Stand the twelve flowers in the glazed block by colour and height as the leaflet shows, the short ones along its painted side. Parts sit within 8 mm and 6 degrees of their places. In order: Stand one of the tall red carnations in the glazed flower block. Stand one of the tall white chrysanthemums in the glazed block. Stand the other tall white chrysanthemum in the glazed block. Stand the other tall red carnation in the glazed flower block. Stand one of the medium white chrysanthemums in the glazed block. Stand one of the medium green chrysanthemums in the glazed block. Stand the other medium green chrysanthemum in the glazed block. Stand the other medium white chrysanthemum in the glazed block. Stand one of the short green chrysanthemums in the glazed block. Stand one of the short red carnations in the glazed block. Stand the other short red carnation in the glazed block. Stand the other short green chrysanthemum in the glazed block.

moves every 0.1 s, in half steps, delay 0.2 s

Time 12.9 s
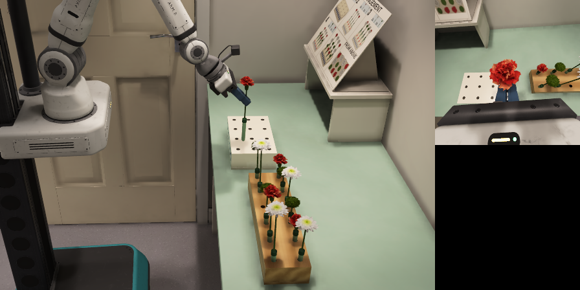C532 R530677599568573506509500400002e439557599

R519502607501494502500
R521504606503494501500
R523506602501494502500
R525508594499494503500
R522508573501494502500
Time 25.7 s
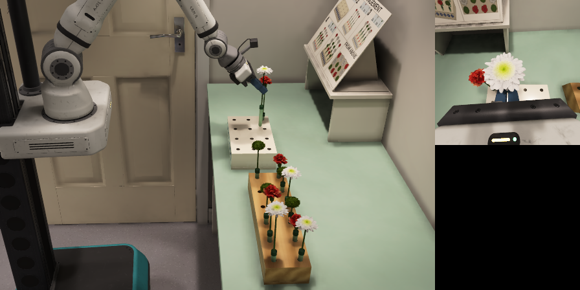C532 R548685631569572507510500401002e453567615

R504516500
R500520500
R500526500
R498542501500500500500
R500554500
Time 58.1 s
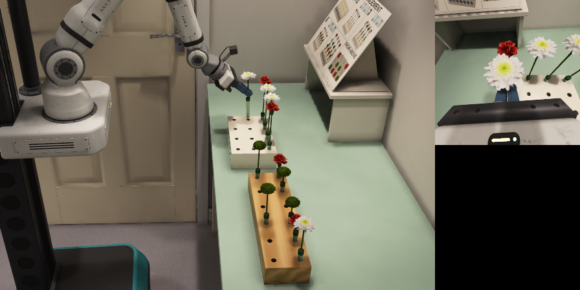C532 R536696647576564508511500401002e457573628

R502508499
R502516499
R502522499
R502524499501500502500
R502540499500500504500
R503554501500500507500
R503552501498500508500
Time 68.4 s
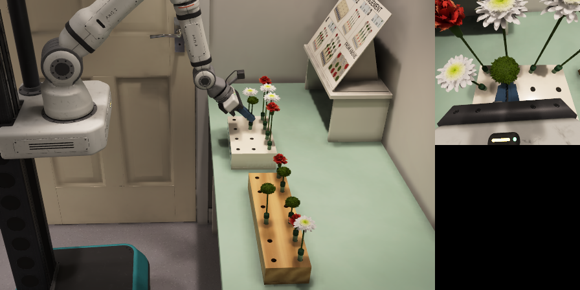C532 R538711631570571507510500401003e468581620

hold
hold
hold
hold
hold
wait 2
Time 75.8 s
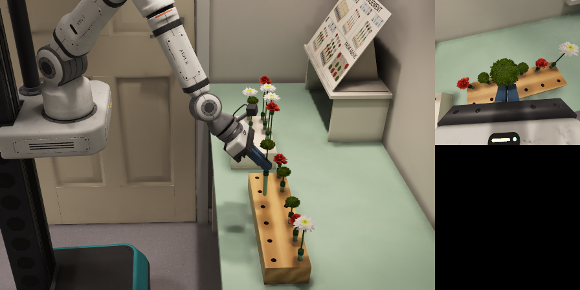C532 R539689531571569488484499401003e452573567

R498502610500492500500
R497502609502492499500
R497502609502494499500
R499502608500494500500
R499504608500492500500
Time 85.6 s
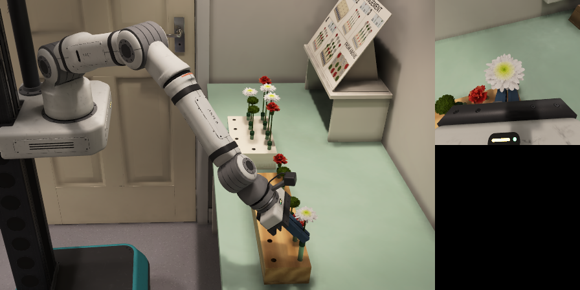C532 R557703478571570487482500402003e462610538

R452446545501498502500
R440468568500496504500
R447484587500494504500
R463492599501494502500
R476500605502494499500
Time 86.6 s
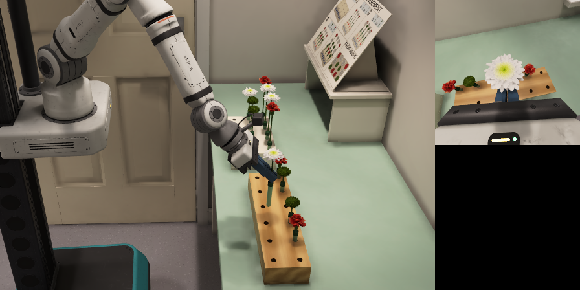C532 R541689518571570492489500401003e451578558

R496502607500494500500
R497502609502494499500
R495502610501494497500
R494504608501494497500
R496504607501494497500
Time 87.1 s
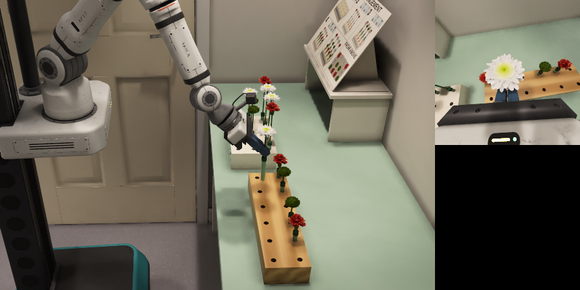C532 R540689548572569495494500400003e452571572

R496504607501494497500
R497504609501494497500
R496506607
R497510602501496497500
R498516594
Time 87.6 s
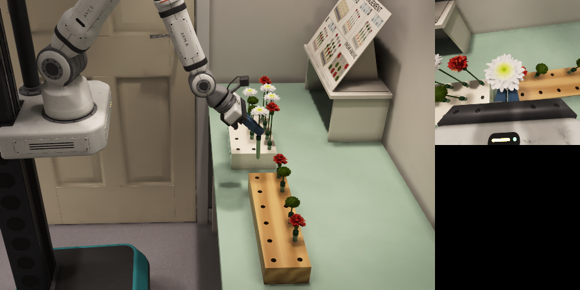C532 R539691577574568499499500400003e454568586

R500518574
R499518554500498500500
R499514533
R500510519
R500506507
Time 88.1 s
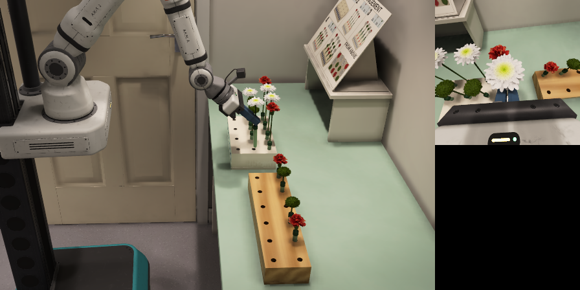C532 R538695598574567500501500400003e458570599

hold
R500500500
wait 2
R498506501
R496514500501498497500
R496520500
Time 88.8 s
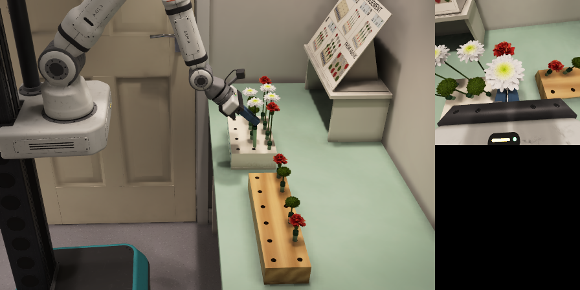C532 R538696599574567500501500400003e459571600

R498526501500500500500
R503540501500500504500
R505554501501500506500
R504550500500500507500
R504536500499500505500
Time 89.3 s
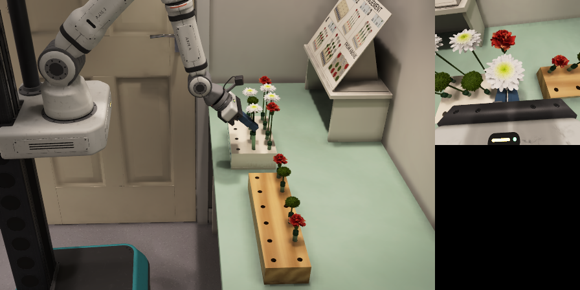C532 R538703599574567501502500400003e465576600

R503518501
R500506500
hold
hold
R500500500500500500521
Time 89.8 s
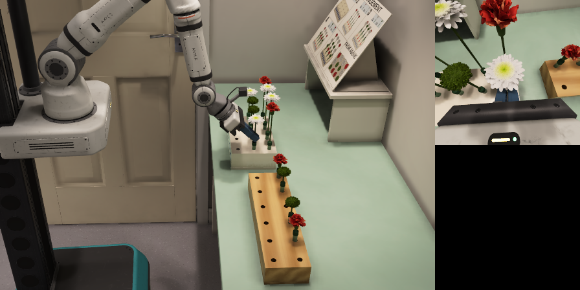C532 R539711599572570501502500400003e470581600

hold
hold
hold
hold
hold
hold
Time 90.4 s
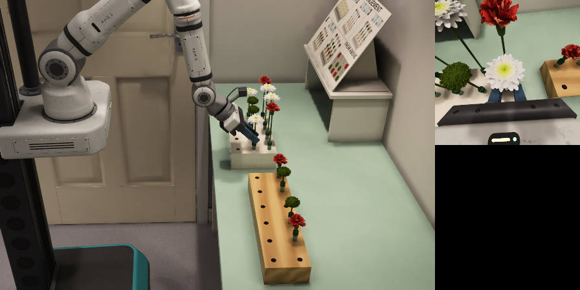C532 R539711599572570501502500400024e470581600

hold
R488488500500500500508
R471474498
R452462493
R443460482
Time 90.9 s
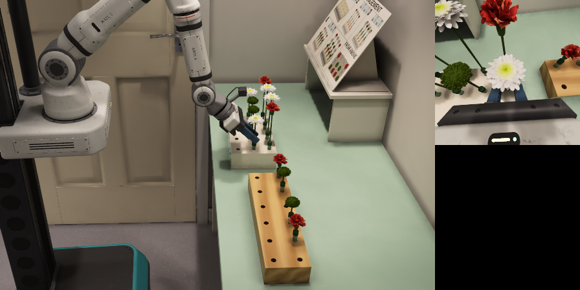C532 R538710599572570501502500400026e469580600

R455478448501502497500
R478500411501504495500
R506510392500506493500
R526508391499506494500
R536508395499506494500
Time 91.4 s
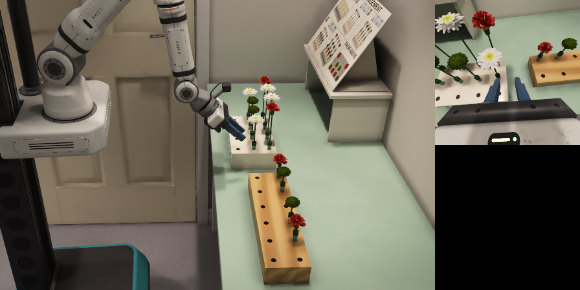C532 R527704588573568500500500400032e462574592

R540510395500506493500
R547510398500506493500
R546512408499506494500
R539512428
R533512450499502498500
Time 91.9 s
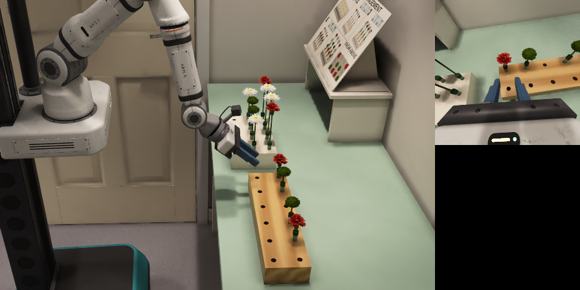C532 R537706560577563497495501400032e464581573

R524508470499502498500
R514506485
R507504491
hold
hold
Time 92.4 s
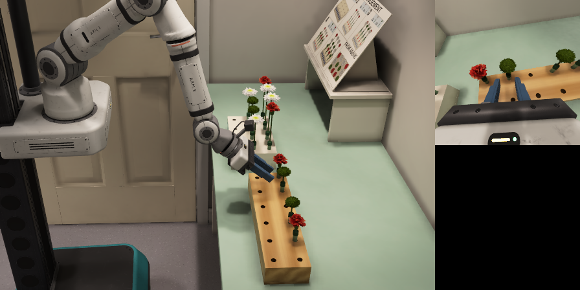C532 R545709547578562495493500400032e466587567

hold
hold
R512510500
R525522499499502498500
R536532498
R538532498
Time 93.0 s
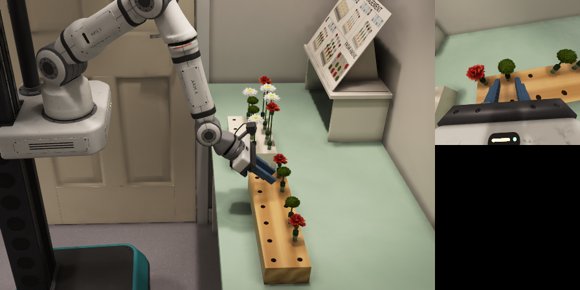C532 R547711547579562494493500400032e467589566

R531524498
R520516498
R509508499
hold
hold
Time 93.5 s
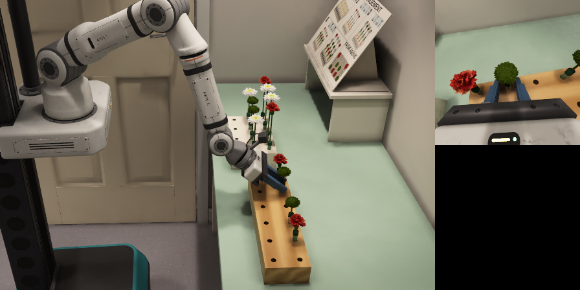C532 R555718546579561493492500400032e473597566

hold
hold
hold
R499498498
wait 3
R500500500500500500468
hold
hold
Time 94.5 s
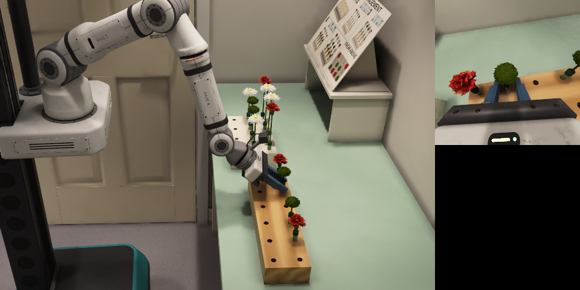C532 R555718546579561493492500400032e473597566

hold
hold
hold
hold
hold
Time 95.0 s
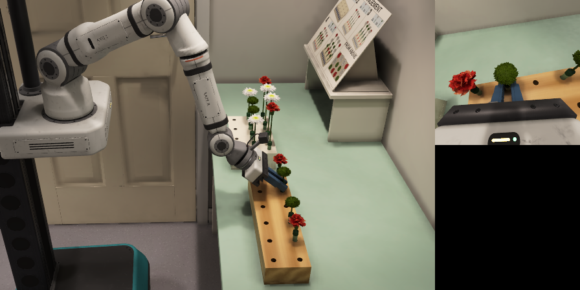C532 R555718546579561493492500400013e473597566

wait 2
R500484500
R500466500502500499500
R498448501
R496438500
R490430506500498500500
R477428516
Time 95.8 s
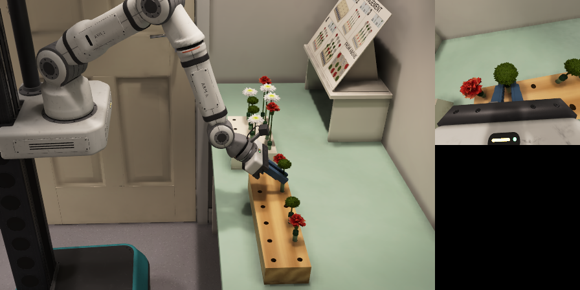C532 R555710546579561494492500400013e471593567

R455440538500498500500
R439456562498494501500
R438470576498494501500
R443482585501492502500
R447488592502492499500
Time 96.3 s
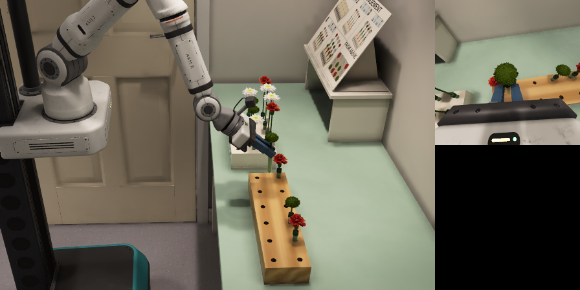C532 R544694556579561496495500400013e460577574

R451490594502492499500
R455492596500490500500
R459494599499490498500
R464498600501492497500
R469502602502492499500
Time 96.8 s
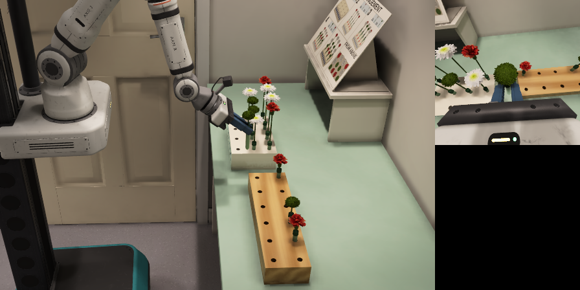C532 R530691581579561502502500400013e454568586

R478506604501490497500
R483510605501490497500
R490512606501490497500
R493514606501492497500
R495518605501492497500
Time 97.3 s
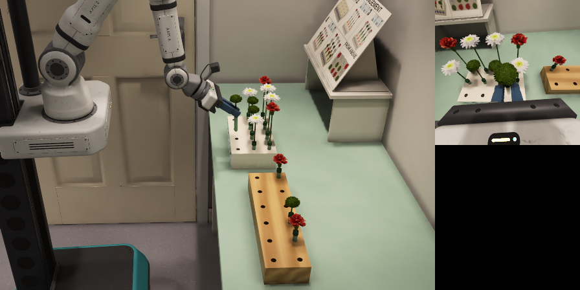C532 R523692609580559508510500401013e454567602

R498518603501492497500
R502522598502492499500
R505522590502494499500
R507522570500496500500
R508518549499496498500
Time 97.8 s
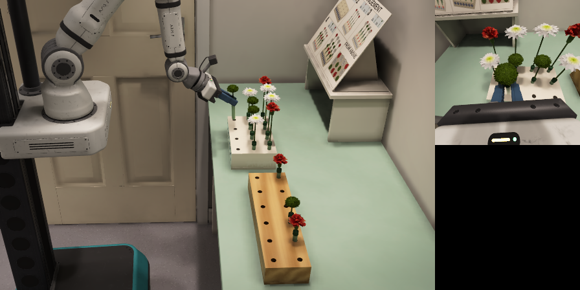C532 R523698637581557514517500401013e458572621

R506514529
R503512517
R502506508
hold
hold
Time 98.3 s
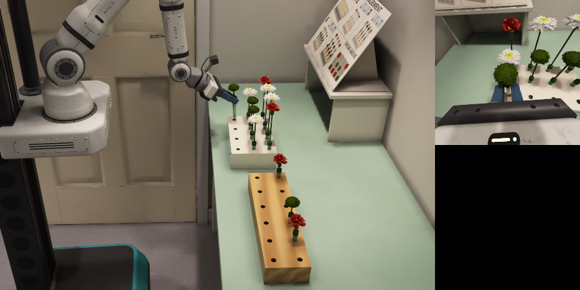C532 R525702647581557515519500402013e461577631

hold
hold
R499508498
R499516498501500502500
R499522498
R498526501
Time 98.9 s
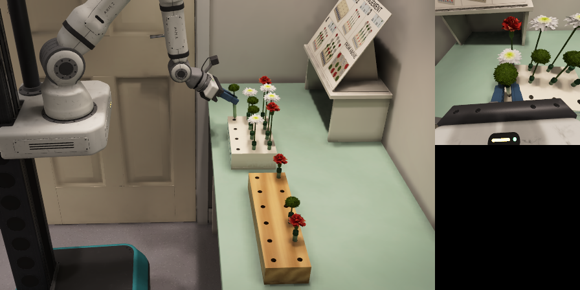C532 R525703647581557515519500402013e461578631

R500540500499500503500
R503554501499500505500
R503550501500500507500
R503536501
R500518500499500503500
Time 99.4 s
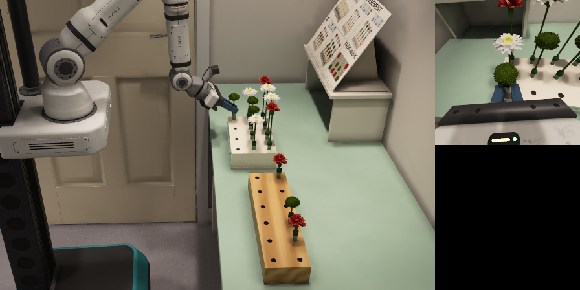C532 R525712647579559515519500402013e467586633

hold
hold
R500500500500500500519
hold
hold
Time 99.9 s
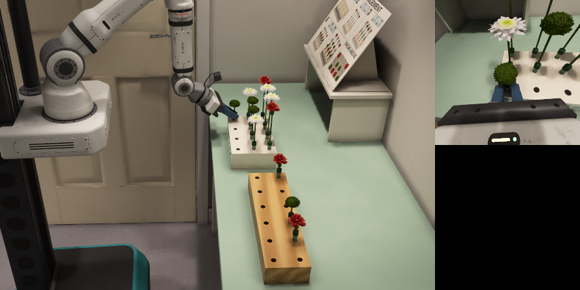C532 R525717647578561515519500402013e470589634

hold
hold
hold
hold
hold
